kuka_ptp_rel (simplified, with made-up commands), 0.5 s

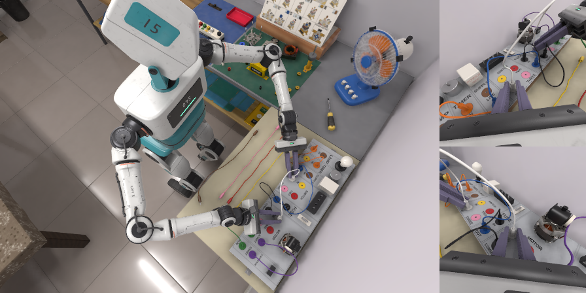R joints 75 46 -95 91 -126 22 31, 650 -132 53, 66 48 -58, 58 -81 0, 22. L joints 71 43 -90 90 -101 23 -3, 622 73 53, 53 -62 -59, -76 -65 1, 18. Torso joints 328. Base. Camera 564 -332 1096, -26 31 -91, 84 54 -6

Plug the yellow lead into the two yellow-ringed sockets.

R: PTP_REL {A1 0.13, A2 1.39, A3 0.37, A4 1.87, A5 -0.33, A6 0.64, A7 0.31}
R: GRIP(18.1)
L: PTP_REL {A1 0.53, A2 1.62, A3 0.17, A4 1.93, A5 0.06, A6 0.71, A7 0.05}
